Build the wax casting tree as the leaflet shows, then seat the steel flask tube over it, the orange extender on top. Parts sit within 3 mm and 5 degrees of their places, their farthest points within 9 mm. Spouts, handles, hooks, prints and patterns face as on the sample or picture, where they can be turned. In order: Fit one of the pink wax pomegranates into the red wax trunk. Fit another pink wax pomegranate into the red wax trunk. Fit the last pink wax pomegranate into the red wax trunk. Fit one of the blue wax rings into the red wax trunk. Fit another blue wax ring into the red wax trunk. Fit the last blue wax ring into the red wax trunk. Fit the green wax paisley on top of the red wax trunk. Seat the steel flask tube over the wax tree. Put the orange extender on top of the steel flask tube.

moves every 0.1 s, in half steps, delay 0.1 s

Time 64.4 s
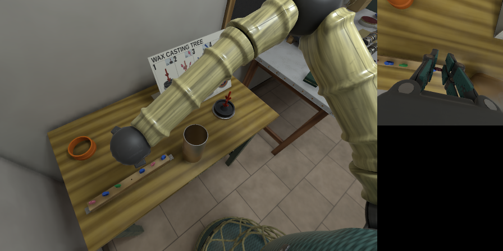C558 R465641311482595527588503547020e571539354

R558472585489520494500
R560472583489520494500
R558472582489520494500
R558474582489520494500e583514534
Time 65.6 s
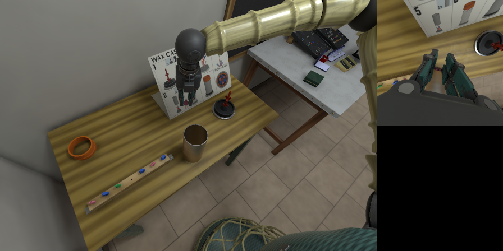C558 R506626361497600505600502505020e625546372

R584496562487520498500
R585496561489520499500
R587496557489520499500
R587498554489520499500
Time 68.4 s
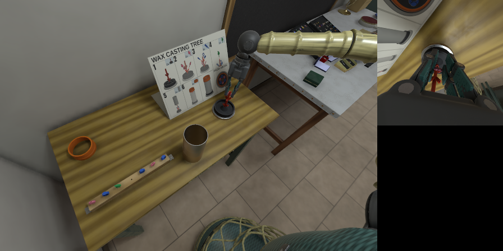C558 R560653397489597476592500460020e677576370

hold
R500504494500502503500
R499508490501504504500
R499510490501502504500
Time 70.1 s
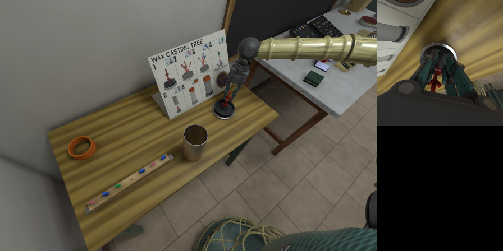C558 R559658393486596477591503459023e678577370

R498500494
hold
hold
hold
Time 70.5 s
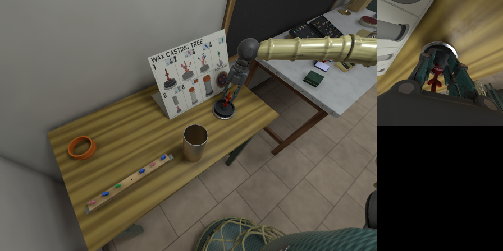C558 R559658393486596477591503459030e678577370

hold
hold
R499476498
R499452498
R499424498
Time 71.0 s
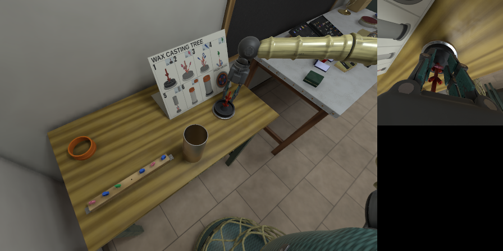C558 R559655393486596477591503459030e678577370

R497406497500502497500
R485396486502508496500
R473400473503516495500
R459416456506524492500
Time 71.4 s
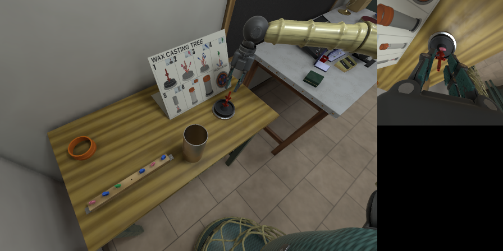C558 R557634391487597479589502455030e679572368

R448434447508532491500
R444450442508536488500
R443462441508536488500
R443468441508534491500
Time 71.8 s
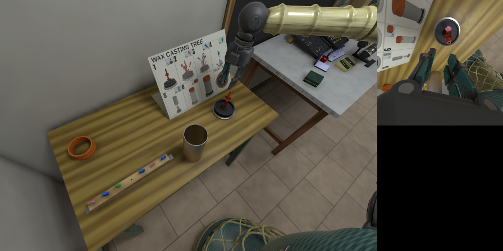C558 R544620378491599488573498432030e668557369

R444474440508536491500e438452502
R444478440506536489500e432448498
R443482441506536489500e425442494
R443484441506536489500
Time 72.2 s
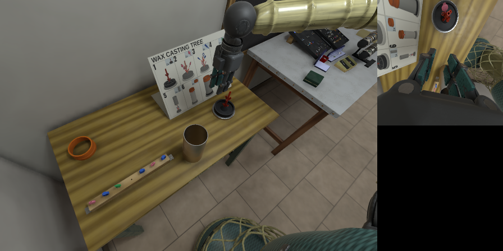C558 R534616367496600494555497417030e657548368

R444490440506534489500
R444494440505536488500
R444496440505536488500
R443500441502536487500
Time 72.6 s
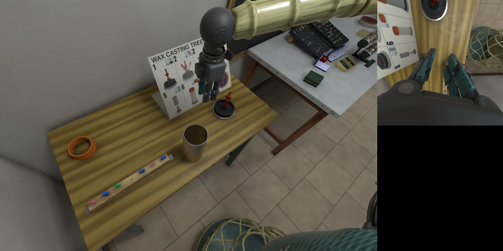C558 R520614352506600499527498404030e633532364

R444504440501536489500
R446510441501536489500
R446512441501534489500
R446516441499534487500
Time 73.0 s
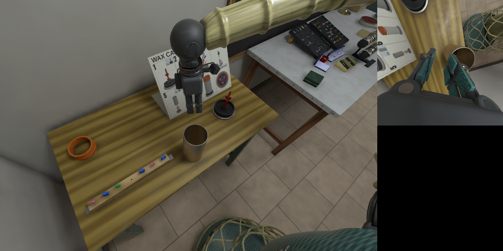C558 R508616339515599497500497400030e613525359

R446522441497536487500
R446526441497536487500
R447526443498536489500
R447530440495536488500
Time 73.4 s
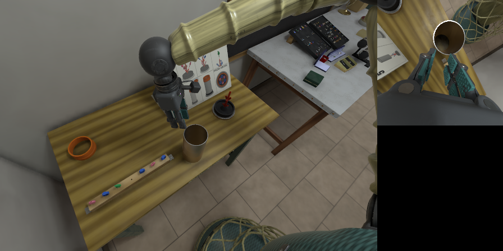C558 R496621326523597490472497404030e593523353

R449532441495534488500
R447536443495534488500
R447540443495536488500
R447548443497536487500
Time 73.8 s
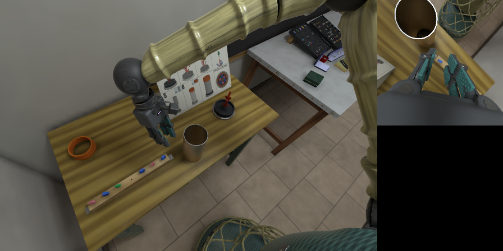C558 R484629313529593479447497415030e575527348

R451556444496532490500
R463572458496524493500
R478582474499516496500
R489574488499508498500
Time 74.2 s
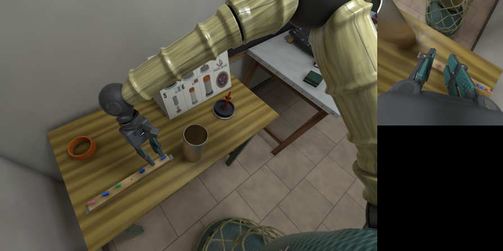C558 R476644304531591472432500427030e561535345

R497552497
R502526499
hold
hold
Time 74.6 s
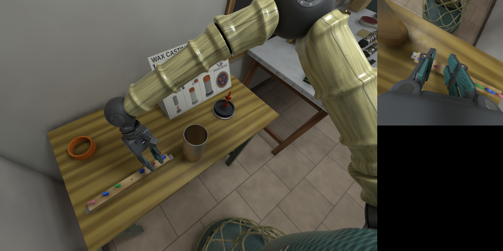C558 R475651304530591471431500428030e558539346

hold
R500514500500502500500
R500528500
R500532500502502499500
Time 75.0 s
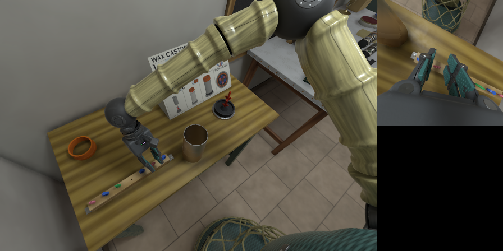C558 R475654304530591470430500428030e558541347

R500530500
R502528499
R500526500
R500514500
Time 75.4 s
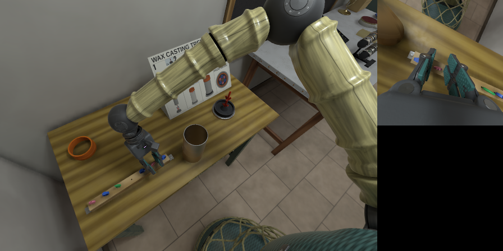C558 R475661304530591471430501429030e555544347

R500504500
hold
R500500500500500500485
hold
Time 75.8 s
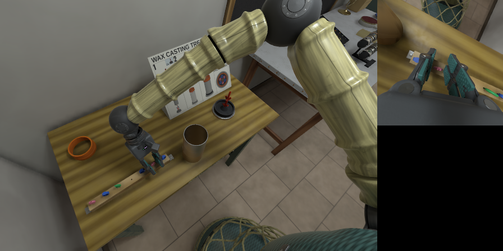C558 R475661304530591471430501429030e555544347

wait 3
R500500500500500500494
hold
hold
R499478498
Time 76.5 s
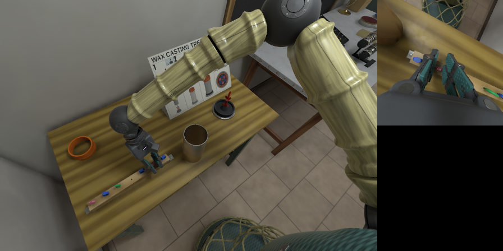C558 R475661304530591471430501429020e555544347

R499456498
R500428500
R503408500
R503398500
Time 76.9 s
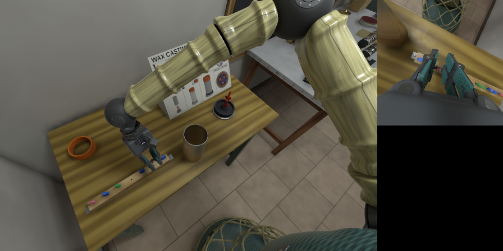C558 R476647304530591471430500429020e560537346

R505396503500500500500e536446487
R518400514501502502500
R534408526504502505500
R551422540508502506500
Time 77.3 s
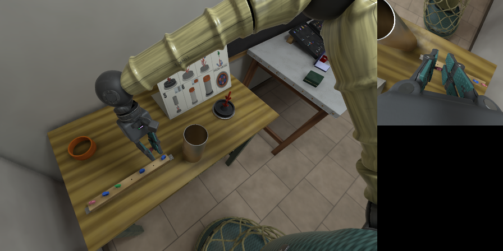C558 R478627306528592472429500429020e568528344

R566436551509504508500
R574454557511504509500
R580466560512504511500
R582478564514504509500
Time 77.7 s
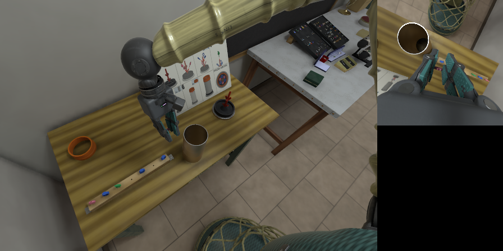C558 R493615317521595478427500431020e588517347

R582486564514504509500
R584494565515504511500
R584502565515504511500
R584510562515504511500
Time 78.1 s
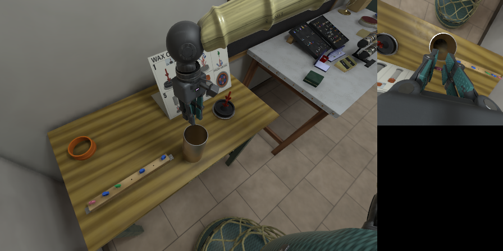C558 R514613333510599488425500434020e619513350

R582518564515504511500
R581526562515504511500
R580532561514504509500
R578538559514504509500
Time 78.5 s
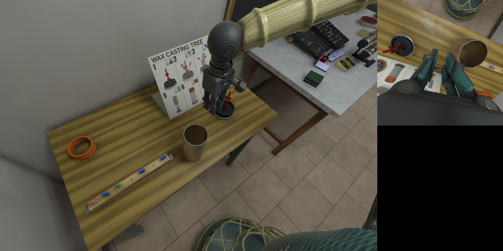C558 R532618347501600498423500437020e643517352

R575544559515504511500
R575548559516504510500
R574552557515504508500
R570554556514504509500
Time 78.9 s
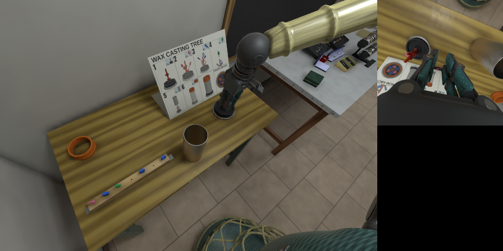C558 R547627358494600508421500439020e658523353

R565554552514504509500
R555550545512504508500
R544548536510504505500
R531552526507502502500
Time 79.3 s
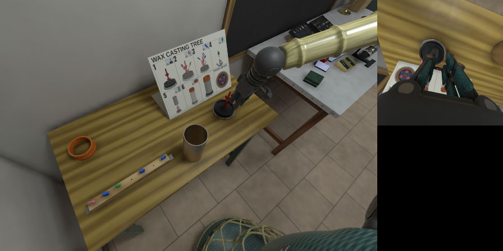C558 R561640370487598517419499441020e678536354

R519558518504502502500
R508554512
R500542506503500500500
R497522500
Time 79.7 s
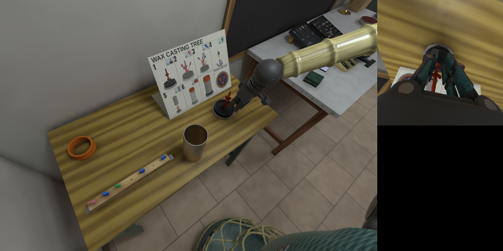C558 R563651373486597518418500442020e678540356

R499506498
hold
hold
hold
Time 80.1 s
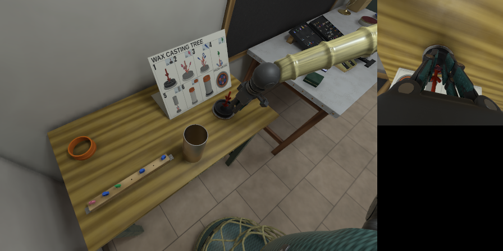C558 R563652373486597519419500442020e677540357

hold
R499498498
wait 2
R494506502500500497500
R490512504502500496500
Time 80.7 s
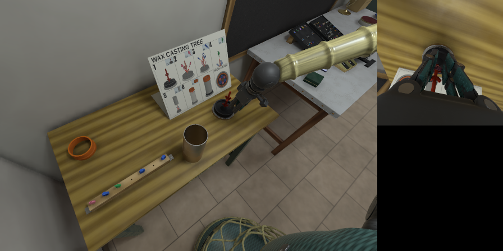C558 R563652373487597519419500442020e675539358

R490512504
R494510505502500499500
R497508505
R497508505
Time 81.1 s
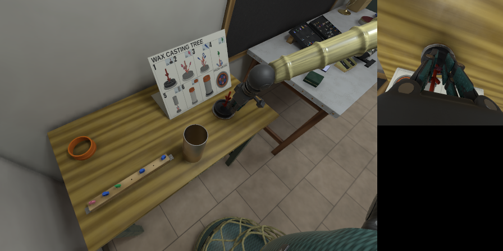C558 R561655374489597520419503442020e672539359

hold
hold
hold
R497504503
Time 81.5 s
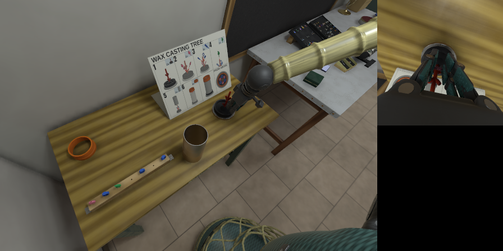C558 R561656375489597520419503442020e671539359

R494510505
R492512507
R492510507
hold
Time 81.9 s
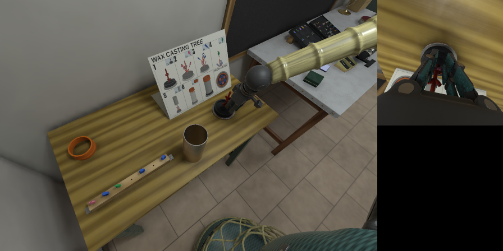C558 R560657375489597520418503442020e669539360

R494508505500500500510
R494506505
R495502504
hold
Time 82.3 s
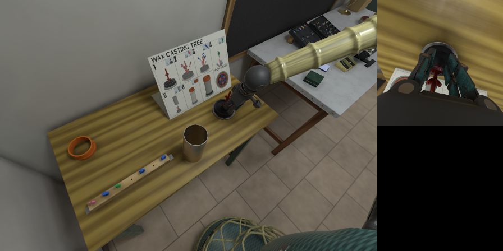C558 R560658376489597520419503442030e668539360

hold
hold
hold
hold
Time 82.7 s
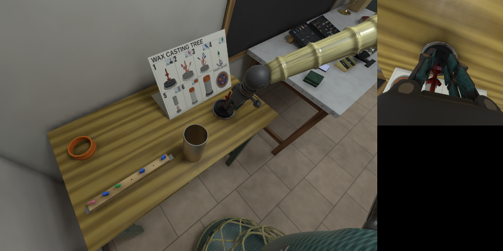C558 R560658376489597520419503442030e668539360

R500498500
hold
hold
hold
R499480498
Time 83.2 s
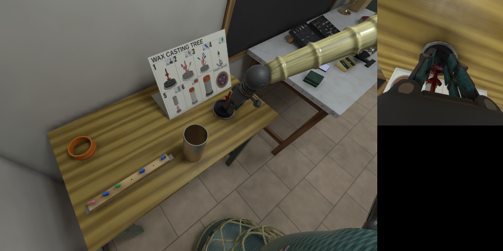C558 R560657376489597520419503442030e668539360

R499456498
R499428498
R497410497
R485400489499500498500
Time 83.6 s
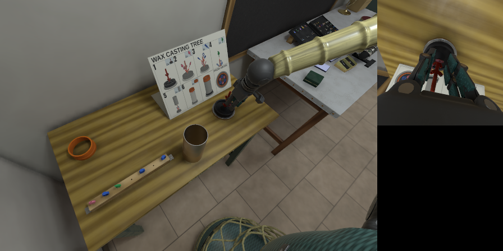C558 R560646376489597520419503442030e674534355

R472404477496502498500
R450422461495502497500
R434442446492502494500
R425460438491502492500
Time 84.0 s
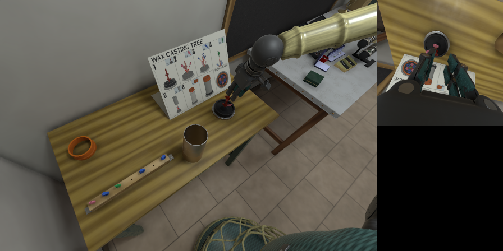C558 R552627370490598518418502443030e666524351

R418470436490502495500
R417480432490502495500
R417486432489502494500
R414490432488502495500
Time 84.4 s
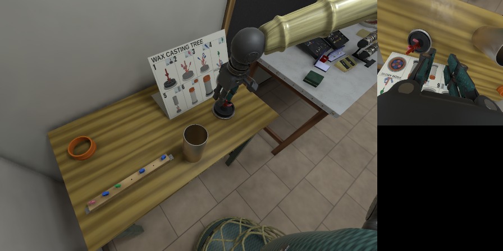C558 R535621355496599511417503444030e643514350

R414492432489502496500
R417492432489502496500
R417492432490502495500
R417496432490502495500
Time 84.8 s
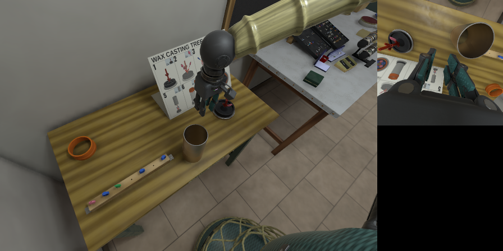C558 R517619341500600503416502445030e621510348

R415498431489502496500
R415504431488502495500
R417508432488502495500
R415514433489502496500
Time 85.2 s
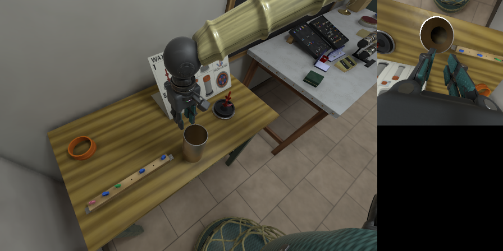C558 R498619326505600495416502446030e600511345

R418516434489502496500
R419522435490502495500
R418526434490502495500
R418532434489502496500
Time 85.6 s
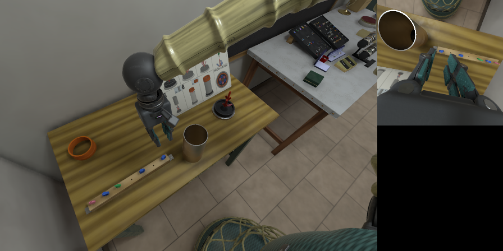C558 R482622313509599489415501447030e584514342

R421534437489502496500
R423536437489502496500
R423536437489504496500
R421538437489504496500
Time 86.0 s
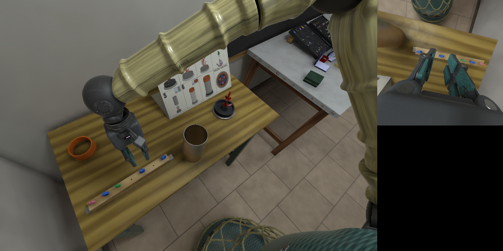C558 R465629299513597480415501448030e563524338

R421538437489502496500e417568485
R422538438492502497500e423582491
R422538438492502497500e425578481
R425540438489502496500e426584480
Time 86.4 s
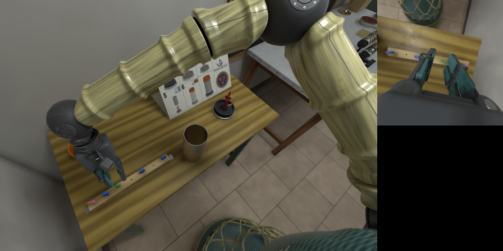C558 R445638283517595472414500450030e540542332

R427538441489502496500e432588480
R437536449492502497500e442576474
R447532458493502498500e452558470
R464530471e468552485
